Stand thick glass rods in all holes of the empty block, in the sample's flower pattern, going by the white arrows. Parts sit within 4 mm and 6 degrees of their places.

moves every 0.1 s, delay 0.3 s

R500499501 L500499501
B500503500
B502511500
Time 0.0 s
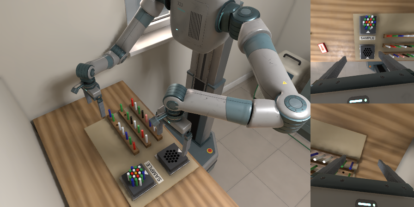C546 R417734462500600500432500573128e444694539 L516696380500600500432500573128e599626363

R501499501 B503523500
L503500499 B505535500
B506546500
B508555500
B508561500
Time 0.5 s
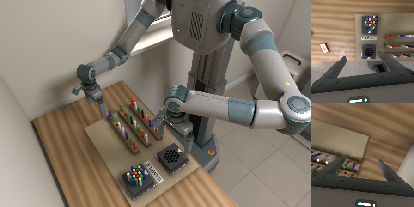C546 R419735459500600500432501573128e446694535 L518695377500600500432501573128e602626359

B509564501
B509566501
B509566500
B509563500
B508558500
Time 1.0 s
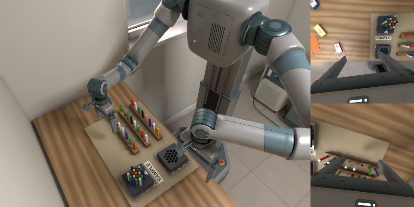C546 R438734433500600500432500573128e463694512 L537696351500600500432500573128e618626336

B507552501
B506544500
B505533500
B503521500
B501509500
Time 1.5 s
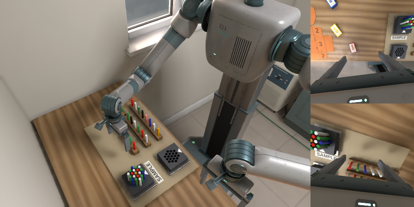C546 R456734407500600500432499573128e481694486 L555696325500600501432500573128e637626310

hold
hold
hold
hold
hold
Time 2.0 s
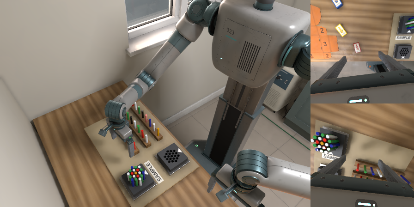C546 R459734402500600500432500573128e487694478 L559695320500600500432500573128e642626302

hold
hold
hold
hold
R500492502500500500460e492494500
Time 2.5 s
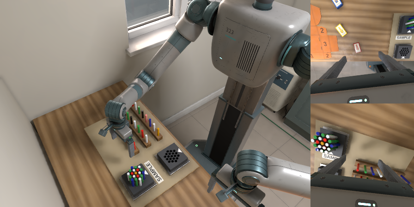C546 R460734401500600500432500573128e487694478 L559696319500600500432500573128e642626302

R500484503500500500460e484488504
R499476515500503500460e476483517
R499475531500506500460e475483532
R498482549500508500460e473481551
R498490557500509500478e473477564
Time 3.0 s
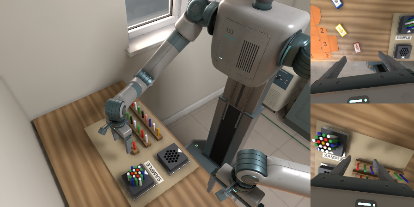C546 R460731402500600500432500573087e485693478 L559696319500600500432500573128e642626302

R498496556500509499500e474474565
R499499549500509499500e477472557
R500500536500509499500e484477542
R500500524500509499500e490484528
R501499513e495491514
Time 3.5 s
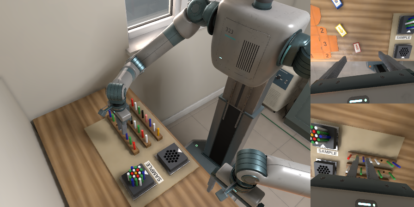C546 R459726421499600500440499580026e474684498 L559695320500600500432500573128e643626302

hold
hold
hold
hold
hold
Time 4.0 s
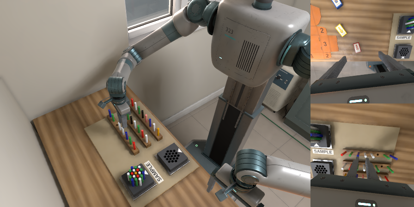C546 R459726429500600500448500585026e470678511 L559696320500600500432500573128e642626302

hold
R501499501
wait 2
B497503498
B489511492
B478522483
B468532476
B461539471
B459541470
B461538471
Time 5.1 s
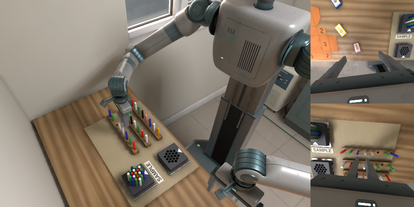C546 R462727432501600500450500587026e477678514 L560696321501600500433500575128e645626301

B469531476
B479520484
B492509493
hold
hold
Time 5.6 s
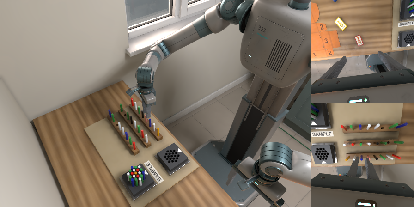C546 R490725445499600500459500591026e509678525 L576695324500600500441500581128e655626297

hold
hold
hold
hold
hold
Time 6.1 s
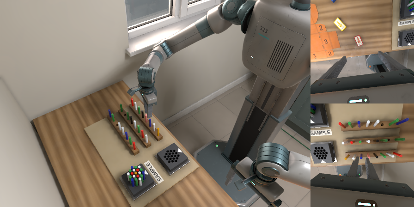C546 R490727446500600500460500592026e513678526 L575696324501600500442500582128e656626296

hold
hold
hold
hold
hold
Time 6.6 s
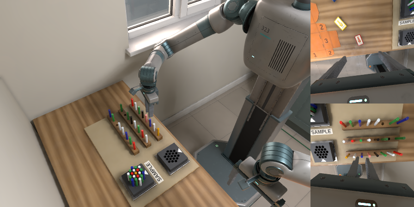C546 R491726446500600500460500592026e513678526 L576696324500600500442500582128e656626296

R502504501
R502510500e498497501
R503519500e497495504
R503524501
R502524501
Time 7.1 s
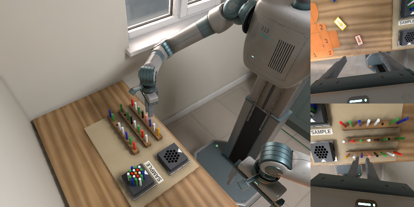C546 R491726446500600500460500592026e513678526 L576695324500600500442500582128e656626296

R502521501
R501515501
R501510501
R501506501
hold
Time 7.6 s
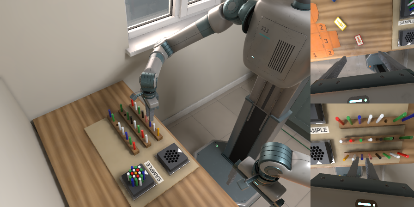C546 R492735446500600500460500592026e514678528 L576696324500600500442500582128e656626296

hold
hold
hold
hold
hold
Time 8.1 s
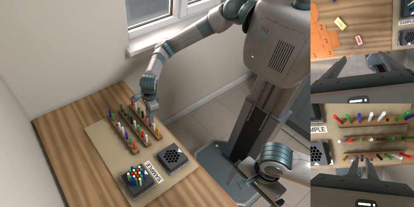C546 R492738446500600500460500592026e515679528 L576696324500600500442500582128e656626296

R501499501500500500474
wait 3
R500495500
R500488500
R500475500
R501461501e484481499
R502448498e473465499
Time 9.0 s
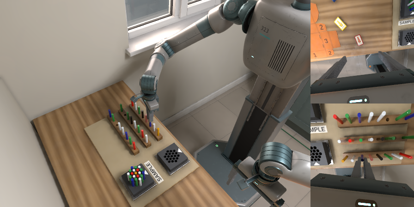C546 R492738446500600500460500592011e515679528 L576696324500600500442500582128e656626296

R503440494e464451497
R508443484e462449486
R515452469e464453471
R521466455e470464456
R525480445e477475445
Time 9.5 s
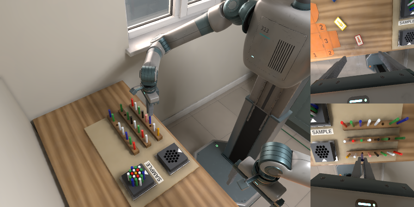C546 R492722445499600500460500592011e507669528 L576695324500600500442500582128e656626296

R526490441e486488439
R527496439e490491437
R527498439e494492436
R526499439e498494435
R526499441
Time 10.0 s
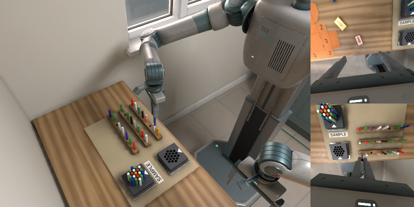C546 R500709427500600501460499592011e495655511 L576696324500600500442500582128e656626296

R525499443
R523499450
R519500458
R514502469
R509505480
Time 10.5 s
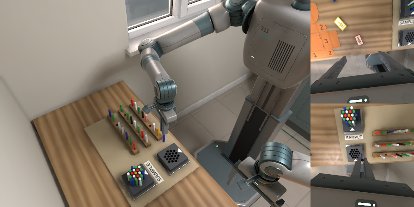C546 R510709402500600501460499592011e495654485 L576696324500600500442500582128e656626296

R505505490
hold
hold
hold
hold
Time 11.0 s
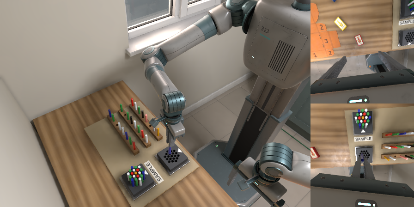C546 R516710389500600501460500592011e499655471 L576696324500600500442500582128e656626296

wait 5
R500499503
hold
hold
hold
hold
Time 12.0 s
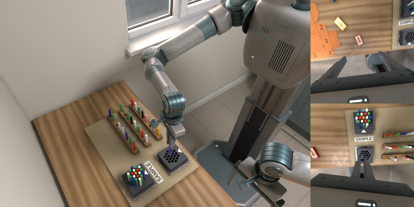C546 R516711389500600500460500592011e499655471 L576696324500600500442500582128e656626296

R501508502
R501517502
R501532503
R500541502
R500543502
R500537502
